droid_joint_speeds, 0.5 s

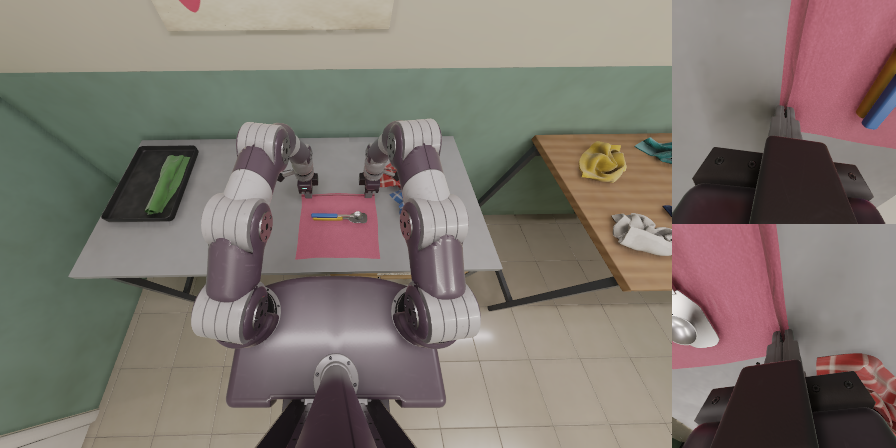R joints -7 60 6 79 0 34 -84, 539 -130 813, 1 0 -100, 100 1 1, 5. L joints -9 55 16 73 0 35 -81, 537 112 813, 1 -1 -100, -100 -1 -1, 2. Torso joints 705. Base. Head 0 62. Camera 7 0 1561, 47 0 -88, 0 -100 0

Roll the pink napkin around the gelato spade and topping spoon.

[0.00, -0.02, 0.01, 0.03, 0.00, -0.03, 0.00, 1.00, 0.00, -0.03, 0.02, 0.04, 0.00, -0.03, 0.00, 0.94, 0.000, 0.000, 0.000, 0.000, 0.00, 0.00]
